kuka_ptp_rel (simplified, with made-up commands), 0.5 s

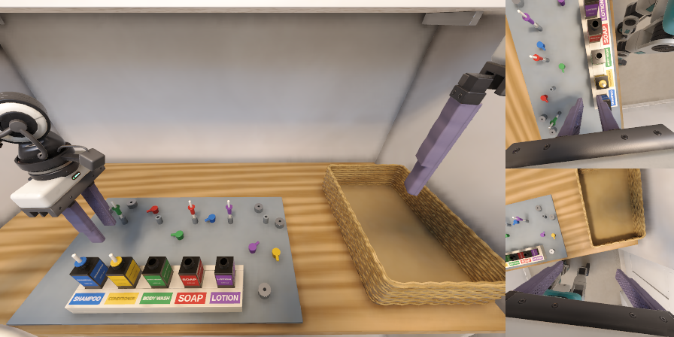R joints 140 36 -111 96 -50 97 -125, 405 -173 392, 0 0 -100, 0 -100 0, 128. L joints 80 101 -71 126 -83 96 -43, 287 433 193, 0 -1 -100, -94 -34 0, 32. Torso joints 399. Base. Head 20 37. Camera 152 30 562, 75 27 -60, 34 -94 0

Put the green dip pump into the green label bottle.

L: PTP_REL {A1 -3.28, A2 -8.63, A3 0.34, A4 -25.34, A5 -5.16, A6 -0.51, A7 -17.22}
